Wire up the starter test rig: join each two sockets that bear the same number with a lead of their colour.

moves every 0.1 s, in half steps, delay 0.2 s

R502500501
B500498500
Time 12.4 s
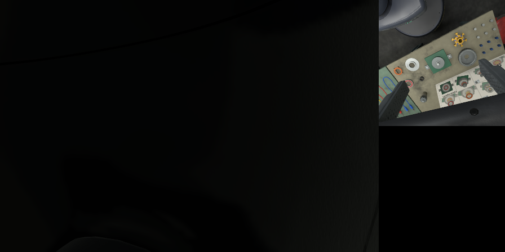C516 R424507290501600499412500453110e503441259

B501493500
B502485500
B503477500
B504469499
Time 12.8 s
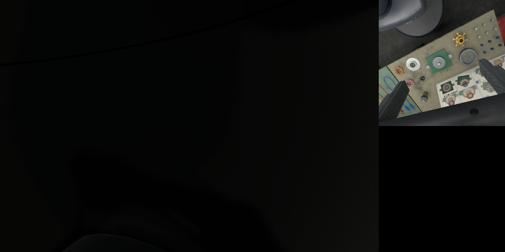C516 R426507291501600499412501453110e504441260

B506463499
B507457500
B507452500
B507445499
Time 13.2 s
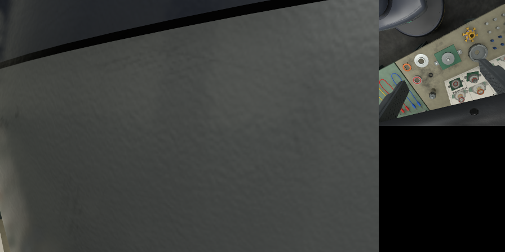C516 R438507300501600499412500453110e514441267

R502498501 B508440499
B509437499
B510434499
B510432499
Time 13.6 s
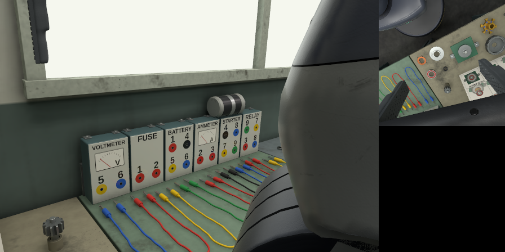C516 R457507314501600499411500454110e533441281

B510430500
B510429499
B510428499
B510430499
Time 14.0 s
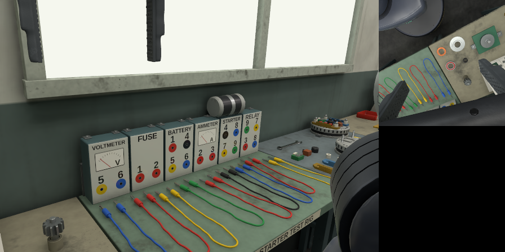C516 R482507332501600499411501454110e557441298

B509433499
B509435499
B509439500
B508442500
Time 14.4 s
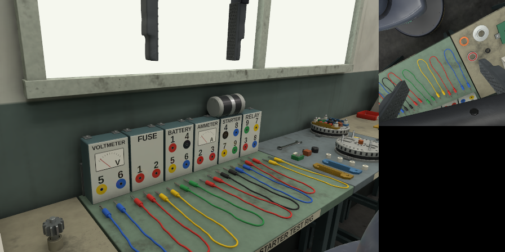C516 R507507350501600499411500454110e583441316

B508446499
B507452499
B506458499
B505464500
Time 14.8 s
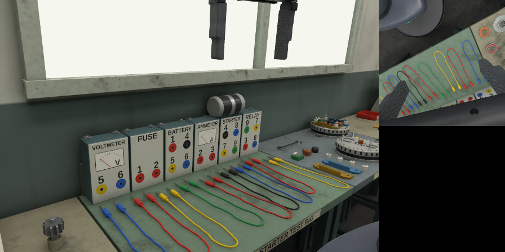C516 R528507364501600499411500454110e604441331

B504472500
B503479500
B502486500
hold
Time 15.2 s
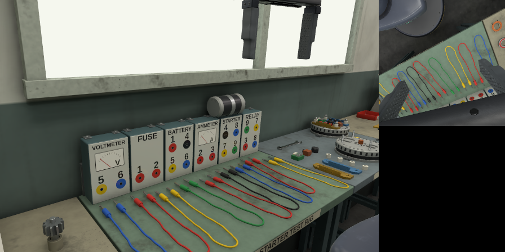C516 R540507373501600499411500454110e617441340

hold
hold
hold
hold
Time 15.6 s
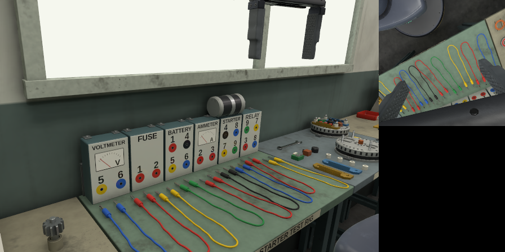C516 R541507374501600499411500454110e620441342

R502502501
R502508500e500508500
R502520500e500522500
R500530502e500534500
R500540502e500540500
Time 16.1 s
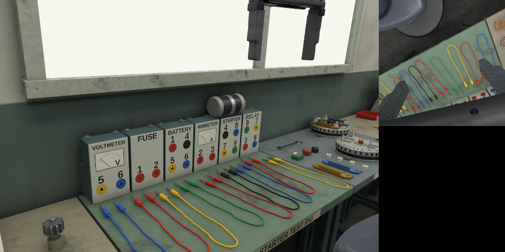C516 R541508374501600499411500454110e620441342

R500550502e500542500
R502552500e500542500
R502546500e500542500
R502540500e500542500
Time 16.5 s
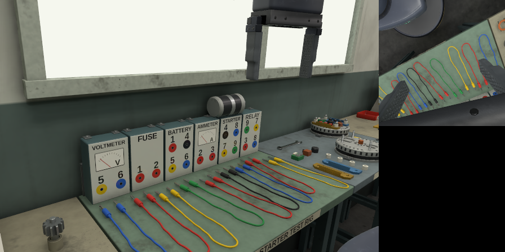C516 R541517374501600499411500454110e619450342

R502540501e500542500
R502540501e500542500
R500542502e500542500
R500542500e500542500
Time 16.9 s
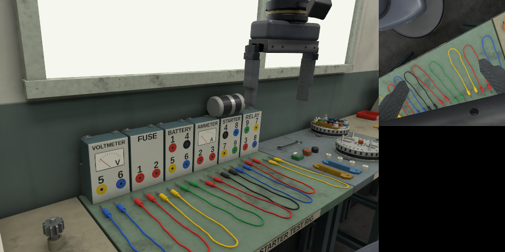C516 R541526374501600499411500454110e619459342

R502538500e500542500
R502540500e500542500
R502540501e500542500
R500542502e500542500
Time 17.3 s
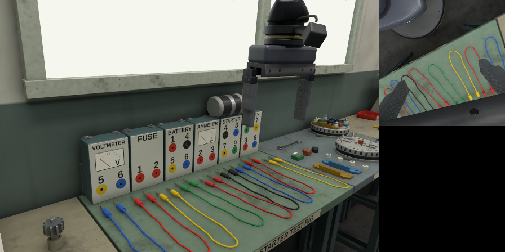C516 R541535374501600499411500454110e619468342

R500540502e500542500
R502540500e500542500
R502536500e502542500
R502528500e502542500
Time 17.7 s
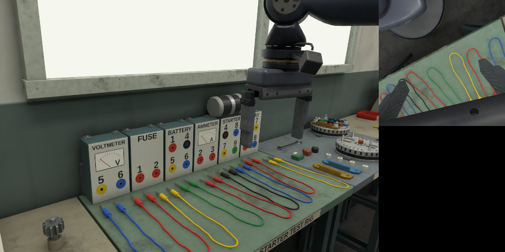C516 R541545374501600499411500454110e619477342

R500516502e500528500
hold
hold
R502502500
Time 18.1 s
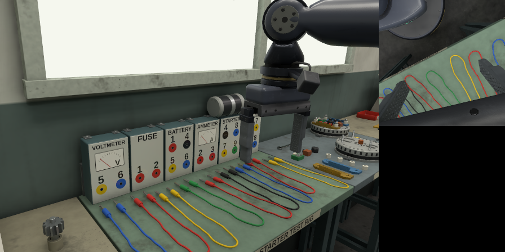C516 R541551374501600499411500454110e620485342

hold
hold
R508502517502500501460
R517504537505498503460
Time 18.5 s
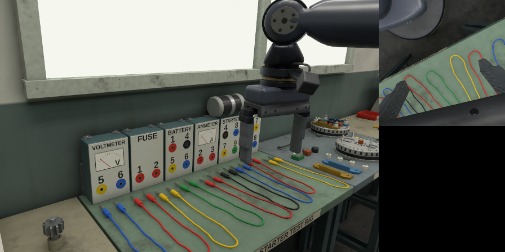C516 R541551374501600499411500454110e620485342

R528506561507496504460
R537508582509494504460
R542510595512494505460
R543512599514494507460
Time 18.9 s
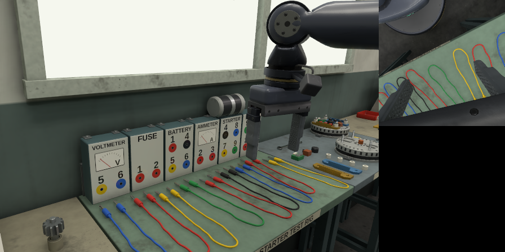C516 R545552382499600502412500453092e621485341

R544512600514494507460
R544510600514494507460
R545510600514494507468
R545510600514494507500
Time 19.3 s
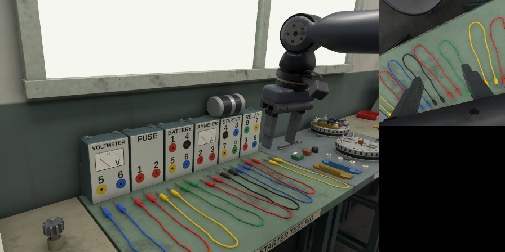C516 R554554402493599511414500449056e619485338

R544512602512494507500
R544512600512494507500
R544510600514494507500
R544510600514494507500
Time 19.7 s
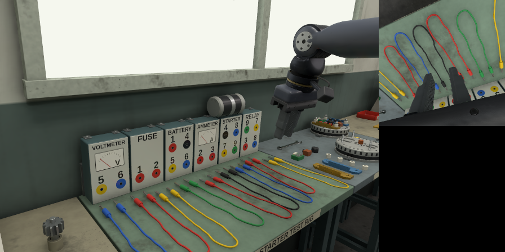C516 R563557424487597519417499445024e614485341

R544510600512494507500
R544510600512494507500
R540510595512494507500
R536510586512494507500
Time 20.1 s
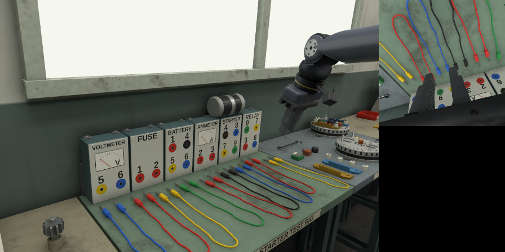C516 R572559446480594526419499441024e609485351

R528506563
R518504541505498503500
R509502518
R503500505
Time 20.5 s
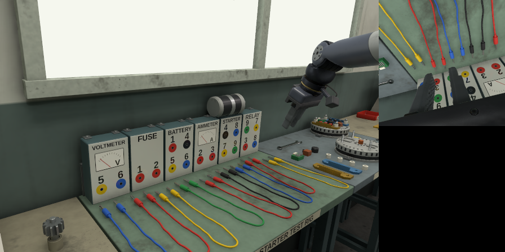C516 R580561463475591532422500438024e608486363

hold
hold
hold
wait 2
R500498498
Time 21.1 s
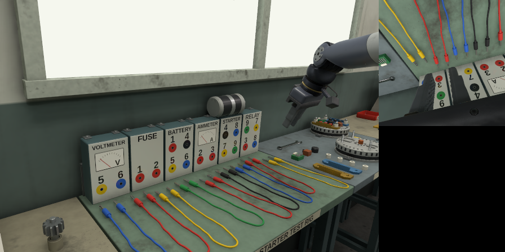C516 R581562466474591533422500438024e608487365

hold
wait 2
R496510507
R487522516500502500500
R476538529500504500500
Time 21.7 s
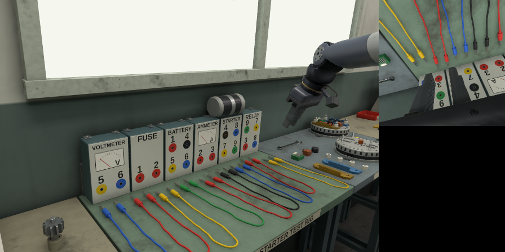C516 R581561466474591533422500438024e608487365

R467550541
R461562549500504500500
R457566552
R457566552500504502500
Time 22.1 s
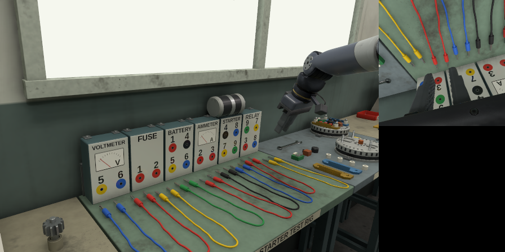C516 R576569472474591533421500439024e606489373

R457566552500506502500
R460560547
R466552539502504500500
R476536529
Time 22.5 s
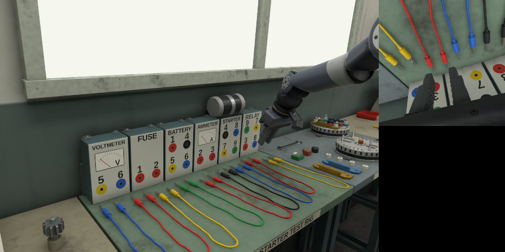C516 R567584483475591534418499442024e600496388

R486522518
R494510508
hold
hold
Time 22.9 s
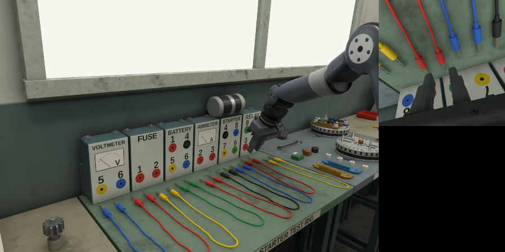C516 R561593490476591535417500444024e596501397

hold
hold
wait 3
R503510497
R505526495500502500500
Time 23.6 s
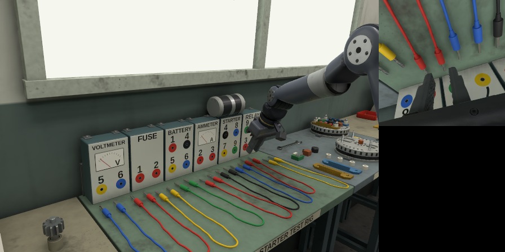C516 R561594490476591535417500444024e596502397

R500540500
R494546508500502500500
R493542512
R494532510
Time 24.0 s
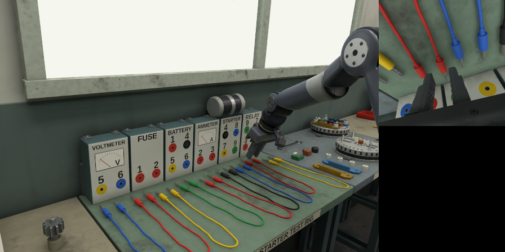C516 R561600491477591535417500444024e595503399

R496518507
R499508502
R500502500
hold
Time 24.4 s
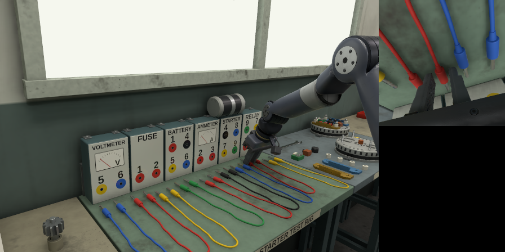C516 R559606493477591535417500445024e594507403

R502498500500502500476
R502498500
hold
hold
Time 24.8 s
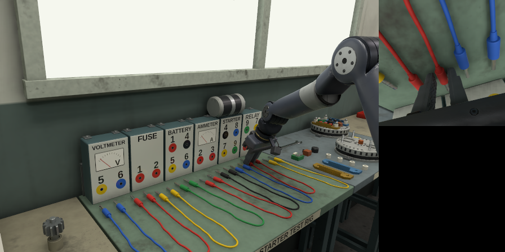C516 R559607493477591535416500445015e594507403

hold
hold
R501484498
R497470495500498500500
R477460481500496500500
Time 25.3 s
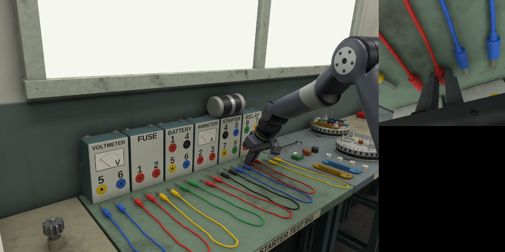C516 R559607493477591535416500445012e593507403

R452458465500494500500
R432472451500492500500
R422488445498492500500
R422498445498494500500
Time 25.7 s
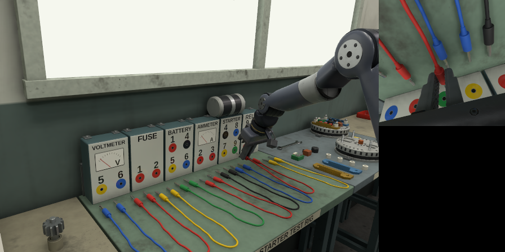C516 R552598488476591535418500443012e592504399

R435500452500494500500
R452500465
R469500477498498500500
R487498489
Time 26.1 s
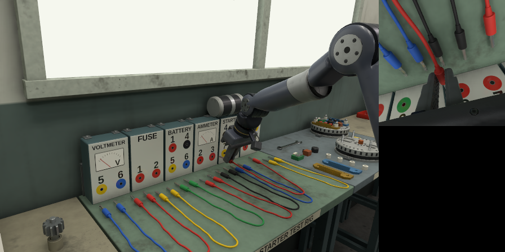C516 R536598477475591533421500439012e586502393

R497498497
hold
hold
R499500502
R496500507500498498500
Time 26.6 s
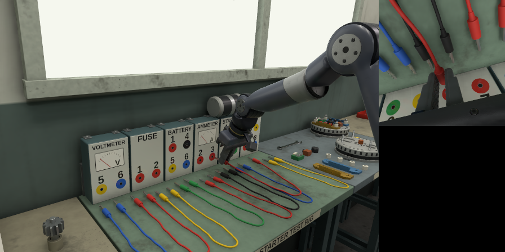C516 R533598475475591532421500439012e585502392

R492500510
R491498513
R489498515
R487498516
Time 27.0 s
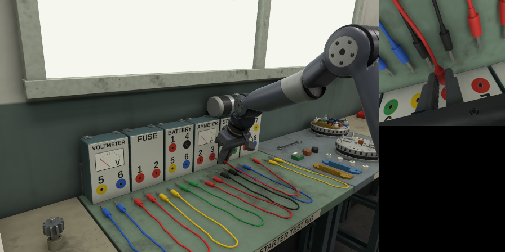C516 R532599477475592531422500438012e584503393

R488498517
R486498520
R483498523
R481498523
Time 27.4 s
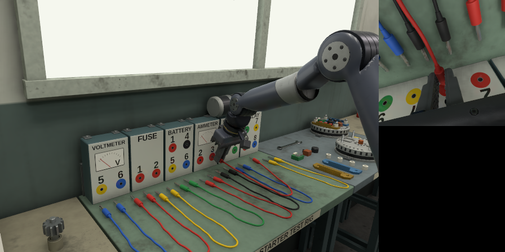C516 R530599480476592531422500438012e582505396

R480498526
R482498525
R486498520
hold
